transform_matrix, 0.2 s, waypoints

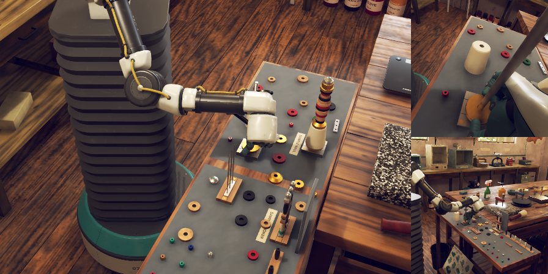R 392 -374 877, -27 18 -95, 54 84 0, 28, tips 17 18 107, 16 77 108, 6 45 62, -10 42 56, -22 42 51. Base. Camera 243 -1447 1895, 1 74 -67, 100 -1 1
matrix: -0.795 0.541 -0.274 0.392 0.512 0.841 0.176 -0.374 0.326 0.000 -0.945 0.877; gripper: 0.028; thumb: 0.017 0.018 0.107; index: 0.016 0.077 0.108; middle: 0.006 0.045 0.062; ring: -0.010 0.042 0.056; little: -0.022 0.042 0.051
base: 0.000 0.000 0.000

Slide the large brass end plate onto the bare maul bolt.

matrix: -0.795 0.542 -0.273 0.392 0.512 0.841 0.175 -0.375 0.325 -0.001 -0.946 0.879; gripper: 0.035; thumb: 0.017 0.012 0.112; index: 0.015 0.083 0.114; ring: -0.010 0.041 0.056; little: -0.021 0.042 0.051
